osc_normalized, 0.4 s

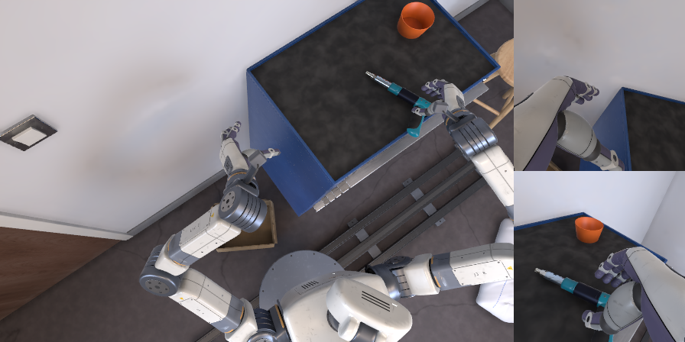R 517 -423 1062, 45 19 -87, 65 -74 18, 52, tips 15 14 124, 21 80 125, 4 81 125, -12 81 122, -27 83 109. L 526 71 1171, 37 -70 -62, -82 -55 13, 96, tips 15 12 123, 21 -106 124, 4 -106 125, -13 -107 122, -28 -104 102. Base. Camera 273 160 1924, 23 -8 -97, -34 -94 0

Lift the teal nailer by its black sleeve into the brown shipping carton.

[0.072, -0.018, -0.114, 0.046, -0.042, -0.098, -0.08, 0.000, 0.000, 0.000, 0.000, 0.000, 0.000, 0.000, 0.000, 0.000, 0.000, 0.000, 0.000, 0.000, 0.000, 0.000, 0.000, 0.000, 0.000, 0.000, 0.000, 0.000, -1.00, 0.000, 0.000, 0.000, 0.000, 0.000, 0.000, 0.000, 0.000, 0.000, 0.000, 0.000, 0.000, 0.000, 0.000, 0.000, 0.000, 0.000, 0.000]
